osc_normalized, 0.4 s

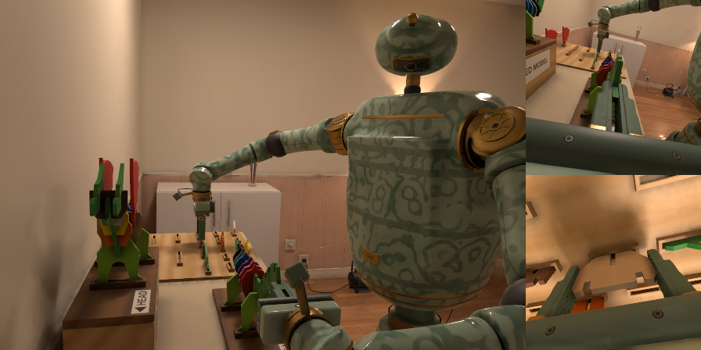R 396 -616 47, 0 0 -100, -17 -99 0, 79. L 462 144 160, -17 -98 1, -98 17 0, 6. Base. Camera 745 693 428, -40 -91 -12, -92 40 4

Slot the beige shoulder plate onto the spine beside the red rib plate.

[0.077, 0.379, 0.288, -0.001, -0.001, 0.249, -0.26, 0.000, 0.000, 0.000, 0.000, 0.000, 0.000, 1.00, 0.000, 0.000, 0.000]
